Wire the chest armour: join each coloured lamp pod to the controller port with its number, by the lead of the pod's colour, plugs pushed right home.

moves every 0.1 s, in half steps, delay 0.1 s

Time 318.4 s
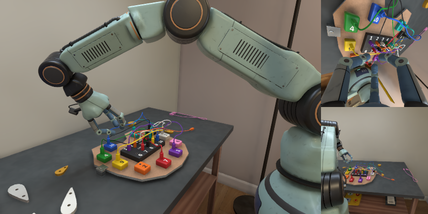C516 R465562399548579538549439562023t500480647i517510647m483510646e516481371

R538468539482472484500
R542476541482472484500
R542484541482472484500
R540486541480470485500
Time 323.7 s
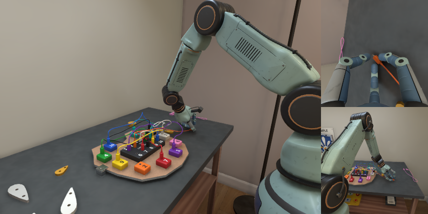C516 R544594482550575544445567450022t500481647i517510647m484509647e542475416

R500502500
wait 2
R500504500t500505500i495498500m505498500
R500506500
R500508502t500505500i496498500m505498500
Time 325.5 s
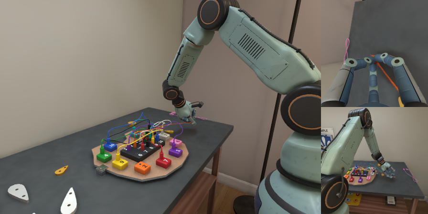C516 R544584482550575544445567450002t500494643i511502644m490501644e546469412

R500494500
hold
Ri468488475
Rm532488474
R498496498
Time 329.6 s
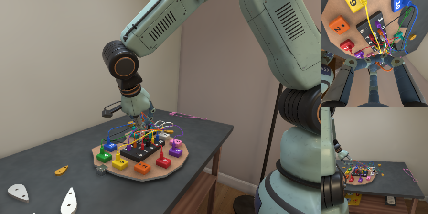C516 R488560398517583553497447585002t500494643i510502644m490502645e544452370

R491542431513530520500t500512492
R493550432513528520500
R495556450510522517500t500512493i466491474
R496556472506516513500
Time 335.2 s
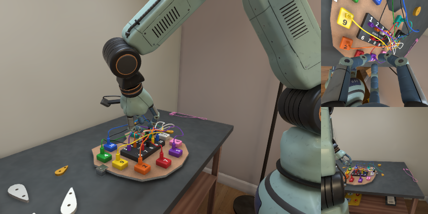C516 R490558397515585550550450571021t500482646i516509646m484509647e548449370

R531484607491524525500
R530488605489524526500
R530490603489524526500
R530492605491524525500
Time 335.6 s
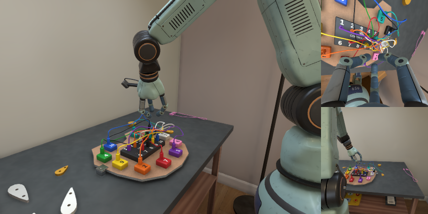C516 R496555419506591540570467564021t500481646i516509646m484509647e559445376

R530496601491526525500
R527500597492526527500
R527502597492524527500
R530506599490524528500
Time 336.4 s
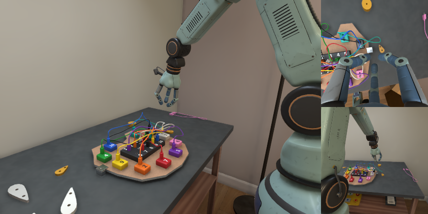C516 R509556464481594527594510531021t500481646i516509646m484509647e564447393

R529524595490524528500
R529528595490526528500
R527532595492526527500
R527534597492526527500
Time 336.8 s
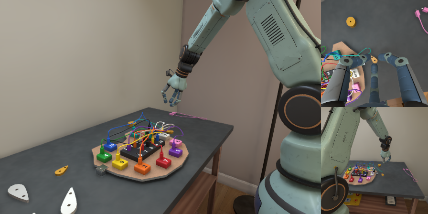C516 R514561482469592524595529514021t500481646i516509646m484509647e564452403

R528534599489524526500
R528536601489524526500
R526538599491524525500
R526538599493522525500
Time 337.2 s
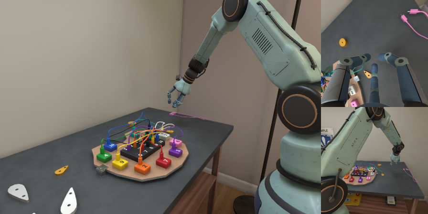C516 R521570507455586524587549491021t500481646i516509646m484509647e567467425

R524538600493522523500
R524542600493520521500
R519544598493520519500
R512546585494516517500
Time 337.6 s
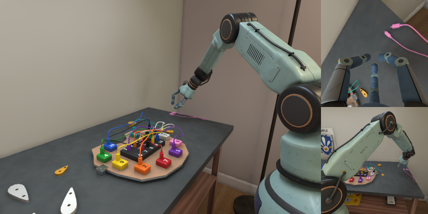C516 R525577526446580527577560476021t500481646i516509646m484509647e570480436

R503546564496512515500
R493540539497508510500
R489530520
R489518506
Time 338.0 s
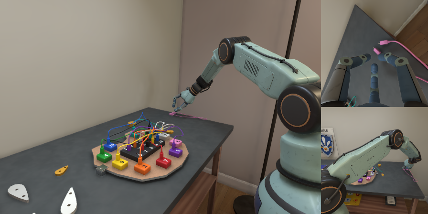C516 R526587541441575529567566467021t500481646i516509646m484509647e573499447

R494508501
hold
hold
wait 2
R485510508
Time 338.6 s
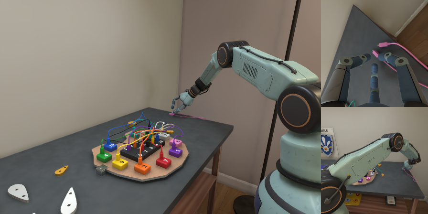C516 R525589541441575529567566467021t500481646i516509646m484509647e573500447

R472522516500498498500
R476530513
R489526508
R498516502
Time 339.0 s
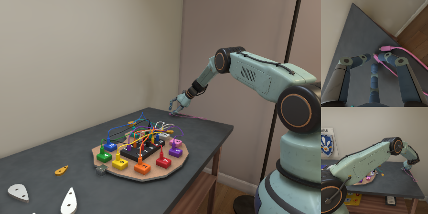C516 R521593544441576529568566467021t500481646i516509646m484509647e571508449

R498508500
hold
R500502500
Ri500501500m499501500
hold
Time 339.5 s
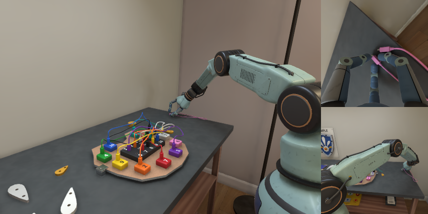C516 R521595544441575529568566468021t500481646i516508646m484509646e571509449

hold
R500502500t500504500i496499500m504499500
R500506500
R500508500t500504500i496499500
R500510500t500504500i496499500m503499500
R498510500t500504501i501502501m499502501
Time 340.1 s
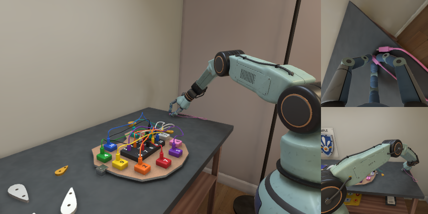C516 R521596544441575529568566468011t500486646i512505646m487505646e571509449

R498510500t500502499i497500499m503501499
R498510500t500510494i485494492m515494492
R498508500t500518488i475488483m525488483
R498494500t500524483i469485474m531486475
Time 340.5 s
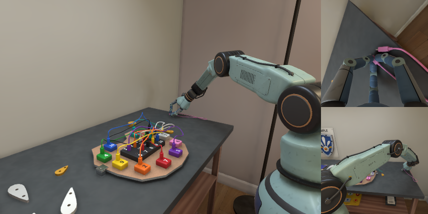C516 R521596544441575529568566468006t500490645i511503645m489503644e571509449

R498480500t500525482i467485471m533485472
R500458500t500522484i467486471
R500444500i467486471m533486471
R500450500i466486471
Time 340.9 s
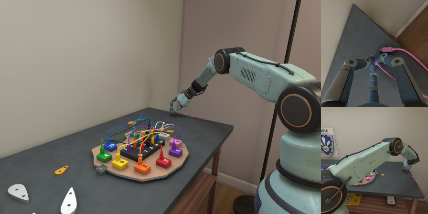C516 R521588544441575529568566468002t500493643i510501644m490502644e571504448

R500466500m534486471
R502482500i466486470
hold
Rt500520485i466487470
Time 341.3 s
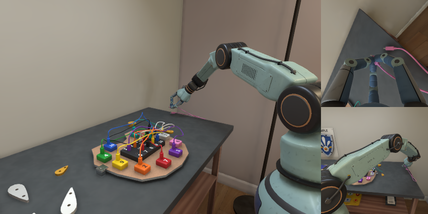C516 R521584544441575529568566468002t500493643i510501644m490502644e571502447

hold
R500500498500498500500t500520486i465487470m534486470
R503494479503490495500m535486470
R507486459507482493500i465487469m535486469
R510478442511476490500
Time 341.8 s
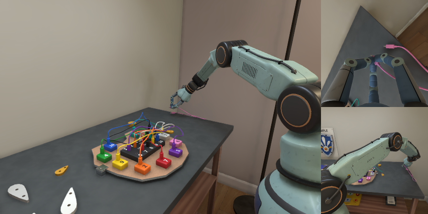C516 R521583541441576527571565472002t500494643i510502644m490502644e571500447

R511478436515470490500
R511478436517466490500m535487469
R510482440517466490500
R509484444519468489500i464487469
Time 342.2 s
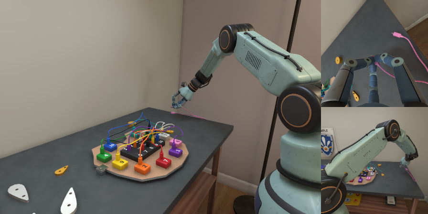C516 R524578527441577523579561496002t500494643i510502644m490502644e571486440

R507484447519468491500t500519487
R507484449519468493500
R507484451521468493500i464487468m536487468
R506484455521468491500
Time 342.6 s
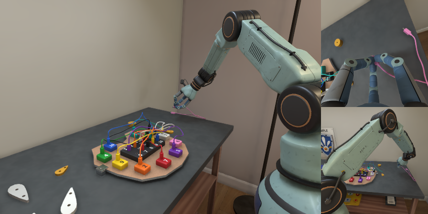C516 R526574514440578521580554528002t500494643i510502644m490502644e571473432

R504486455521468491500
R504486457521468493500t500518488i464488468
R506488457521468493500
R506488457521468493500
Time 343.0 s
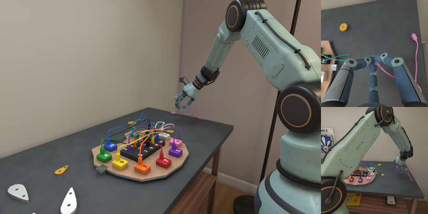C516 R526571506440578519574544551002t500494643i510502644m490502644e572468428

R505486459521470493500m536487467
R503488459522470495500i463488467
R503488459524470495500t500517488
R505488459523470493500t500517489
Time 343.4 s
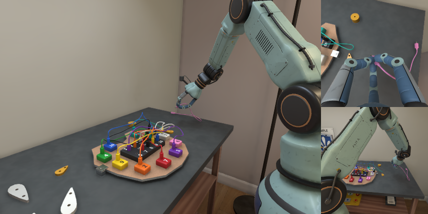C516 R527569497439577519561530573002t500493643i510502644m490502644e572462422

R503488459523470493500m537487467
R503488461523468493500
R503488461523468493500
R503490461524470495500t500516489
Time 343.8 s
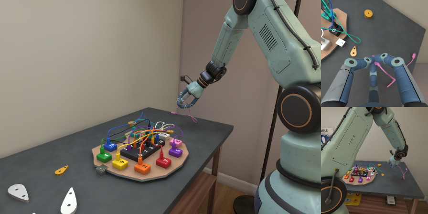C516 R528566488439577518543513589002t500493643i510502644m490502644e573457416

R501492462522470495500m536488468
R501490462523470493500t500516490
R501490462523470493500m537487467
R501492460524470495500t500515490
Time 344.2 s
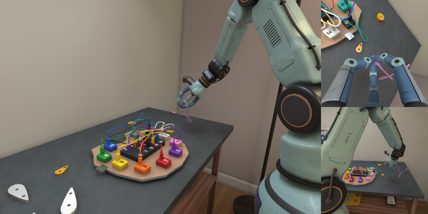C516 R529564478439577518519492598002t500493643i510502644m490502644e573452408

R501492462524470495500i463489468m536488468
R499492462523470493500t500515491i464489469m536488469
R499492460523470493500i464489468m536488468
R499494460524470495500i463489468
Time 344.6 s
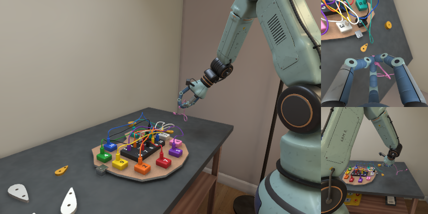C516 R528562471438576518499477597002t500493644i510502644m490502644e574449404

R499494460524470495500t500514491i464489469m536489469
R497494462524470495500i465490470m535489470
R497496460523470493500t500513492i465490471m535489471
R497496460523470493500i465490470
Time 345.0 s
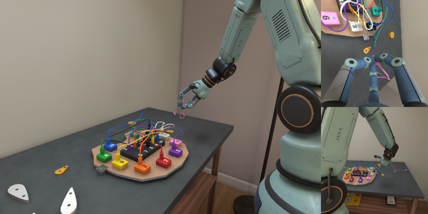C516 R528561462437576517476460589002t500493644i510502644m490502644e574446398

R497496460522470495500i464490470m535489470
R495496460522470495500
R494498458524470495500i465490471m535490471
R494500456524468495500t500512493
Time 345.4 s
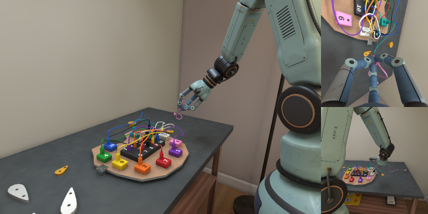C516 R527560453437576516456448573002t500493644i510502644m489502644e575444392

R494500458522468495500
R494500458522468495500
R492502455522468495500i465491472
R492506455520468495500t500512493
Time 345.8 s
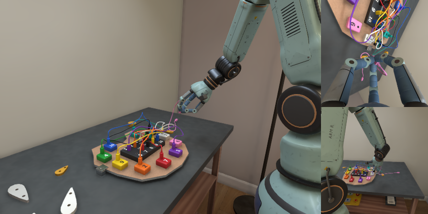C516 R526560444436576513439439550003t500493644i510502644m490502644e576442387

R490510455520468495500t500511493m535490472
R488516455520466495500
R488524457518466496500t500511494m534491472
R489540463515464494500
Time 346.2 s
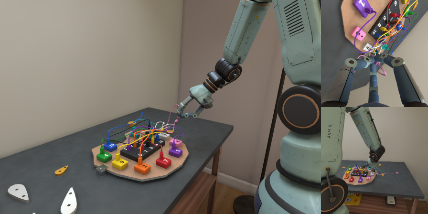C516 R524563434436576509427436524003t500492644i510502644m490502644e575441384

R492552473511466492500m535491472
R496560484505474493500
R497558496499484494500t500510494i466492472m534491472
R494544503497492496500i466492473
